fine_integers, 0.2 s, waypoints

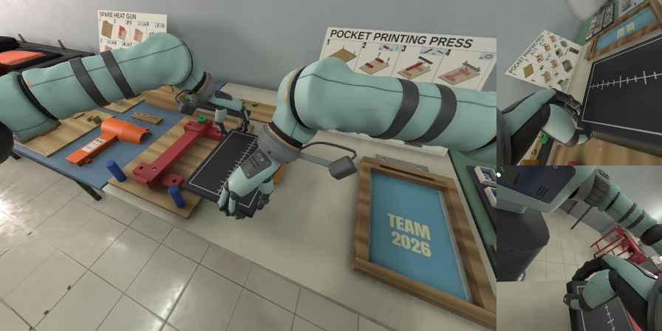R 389 23 962, -1 -1 -100, -44 90 0, 27, tips 14 20 104, 19 55 104, 6 65 106. L 603 78 961, 0 0 -100, -44 90 0, 24, tips 11 -22 104, 19 -63 106, 4 -53 103. Base. Head 4 32. Camera 220 7 1252, 68 6 -73, 7 -100 -2
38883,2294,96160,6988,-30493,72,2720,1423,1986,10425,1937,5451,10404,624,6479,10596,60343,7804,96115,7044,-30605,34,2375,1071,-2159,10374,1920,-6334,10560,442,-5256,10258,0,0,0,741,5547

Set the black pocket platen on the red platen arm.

41144,7130,96200,6992,-30605,-41,1228,962,3154,10127,1878,5278,10408,486,5186,10221,62131,12680,96101,7000,-30584,-5,896,1592,-3351,10076,1892,-5016,10297,441,-5200,10229,6,3,0,770,5549
